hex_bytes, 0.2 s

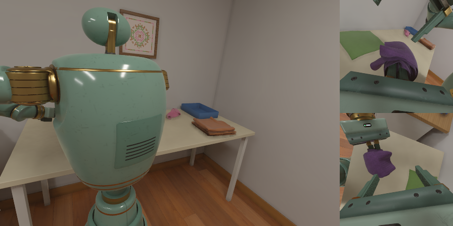R -518 266 923, -42 90 -9, -79 -31 53, 100. L -514 346 868, 46 28 84, 89 -16 -43, 4. Base. Camera 564, 3 31 95, 99 -11 0

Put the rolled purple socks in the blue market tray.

80C71283B68D7FB8021258067BA809800800800FFF800800800
